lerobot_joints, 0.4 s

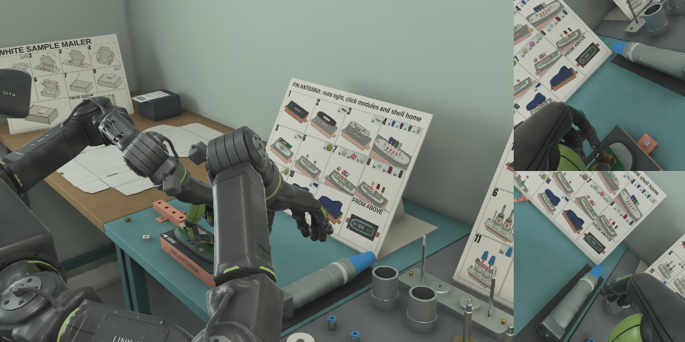R joints 109 72 -72 121 -90 88 -139, 410 -275 152, 0 1 -100, 98 18 1, 96, tips 15 -12 123, 21 106 124, 4 106 125, -13 107 122, -28 104 102. L joints 105 15 -86 114 69 -86 85, 412 -57 67, 1 -3 -100, -97 26 -1, 9, tips 18 -29 106, 18 -62 108, 7 -45 64, -10 -43 56, -22 -41 51. Torso joints 229. Base. Camera -93 -928 641, 53 75 -40, 80 -59 -6
{"right_j1.pos": 108.8, "right_j2.pos": 71.6, "right_j3.pos": -72.5, "right_j4.pos": 121.3, "right_j5.pos": -90.4, "right_j6.pos": 88.3, "right_j7.pos": -139.2, "right_grip.pos": 100, "right_thumb_x.pos": 15.0, "right_thumb_y.pos": -12.1, "right_thumb_z.pos": 123.1, "right_index_x.pos": 21.1, "right_index_y.pos": 105.7, "right_index_z.pos": 124.2, "right_middle_x.pos": 3.9, "right_middle_y.pos": 106.3, "right_middle_z.pos": 125.3, "right_ring_x.pos": -12.5, "right_ring_y.pos": 106.7, "right_ring_z.pos": 121.6, "right_little_x.pos": -28.2, "right_little_y.pos": 104.4, "right_little_z.pos": 102.2, "left_j1.pos": 104.6, "left_j2.pos": 15.4, "left_j3.pos": -85.8, "left_j4.pos": 113.9, "left_j5.pos": 68.6, "left_j6.pos": -86.4, "left_j7.pos": 85.4, "left_grip.pos": 9, "left_thumb_x.pos": 17.9, "left_thumb_y.pos": -29.0, "left_thumb_z.pos": 106.5, "left_index_x.pos": 18.3, "left_index_y.pos": -61.6, "left_index_z.pos": 107.8, "left_middle_x.pos": 6.7, "left_middle_y.pos": -44.6, "left_middle_z.pos": 63.5, "left_ring_x.pos": -9.9, "left_ring_y.pos": -42.9, "left_ring_z.pos": 56.3, "left_little_x.pos": -21.9, "left_little_y.pos": -41.3, "left_little_z.pos": 51.1, "t1.pos": 229.3, "forward.pos": 0.0, "left.pos": 0.0, "turn_left.pos": 0.0}

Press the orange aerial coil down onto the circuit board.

{"right_j1.pos": 108.8, "right_j2.pos": 71.6, "right_j3.pos": -72.5, "right_j4.pos": 121.3, "right_j5.pos": -90.4, "right_j6.pos": 88.3, "right_j7.pos": -139.2, "right_grip.pos": 100, "right_thumb_x.pos": 14.9, "right_thumb_y.pos": -12.0, "right_thumb_z.pos": 123.1, "right_index_x.pos": 21.1, "right_index_y.pos": 105.6, "right_index_z.pos": 124.3, "right_middle_x.pos": 3.9, "right_middle_y.pos": 106.3, "right_middle_z.pos": 125.3, "right_ring_x.pos": -12.6, "right_ring_y.pos": 106.7, "right_ring_z.pos": 121.6, "right_little_x.pos": -28.2, "right_little_y.pos": 104.3, "right_little_z.pos": 102.2, "left_j1.pos": 105.3, "left_j2.pos": 15.4, "left_j3.pos": -84.9, "left_j4.pos": 113.2, "left_j5.pos": 69.7, "left_j6.pos": -86.9, "left_j7.pos": 84.6, "left_grip.pos": 11, "left_thumb_x.pos": 17.7, "left_thumb_y.pos": -29.2, "left_thumb_z.pos": 105.9, "left_index_x.pos": 17.3, "left_index_y.pos": -64.6, "left_index_z.pos": 107.8, "left_middle_x.pos": 6.6, "left_middle_y.pos": -43.9, "left_middle_z.pos": 73.5, "left_ring_x.pos": -9.9, "left_ring_y.pos": -40.9, "left_ring_z.pos": 63.3, "left_little_x.pos": -21.9, "left_little_y.pos": -40.2, "left_little_z.pos": 56.1, "t1.pos": 229.4, "forward.pos": 0.2, "left.pos": 0.0, "turn_left.pos": 0.0}
